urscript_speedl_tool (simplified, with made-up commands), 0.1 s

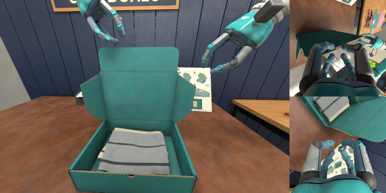R 190 26 292, -50 83 26, -8 -35 93, 27, tips 0 -20 123, 21 0 123, 0 20 123, -21 0 123. L -87 -62 353, 62 78 4, 58 -49 65, 27, tips 0 20 123, 21 0 123, 0 -20 123, -20 0 123. Base. Head 0 22. Camera 331, 0 37 93, 100 0 0

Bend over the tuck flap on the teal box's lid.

right: speedl(in_tool([0.000, 0.000, 0.000, 0.00, 0.00, 0.00]), a=5)
right: rq_move(200)
right: set_thumb([0.000, 0.000, 0.000])
right: set_index([0.000, 0.000, 0.000])
right: set_middle([0.000, 0.000, 0.000])
right: set_ring([0.000, 0.000, 0.000])
left: speedl(in_tool([-0.005, -0.002, 0.013, 0.00, 0.00, 0.00]), a=5)
left: rq_move(200)
left: set_thumb([0.000, 0.000, 0.000])
left: set_index([0.000, 0.000, 0.000])
left: set_middle([0.000, 0.000, 0.000])
left: set_ring([0.000, 0.000, 0.000])
set_base([0.000, 0.000, 0.00])
set_head([0.00, 0.00])
